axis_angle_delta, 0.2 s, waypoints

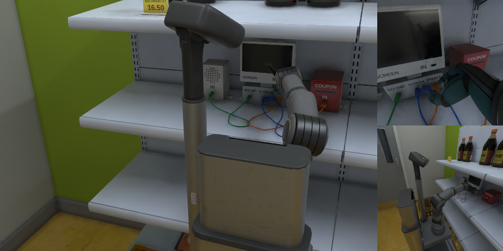R 505 89 81, 44 63 -64, 82 -57 0, 16, tips 12 19 104, 13 59 105, 5 37 62. Base. Camera -855 -177 593, 83 37 -42, 39 -92 -4

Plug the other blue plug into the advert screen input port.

position: 1.2 0.7 -0.6; rotation: -0.91 0.13 0.39 0.5; gripper: 1.2; thumb: 0.0 0.3 0.0; index: 0.1 -0.3 0.0; middle: 0.0 -0.1 0.0
base: 0.1 0.0 0.0
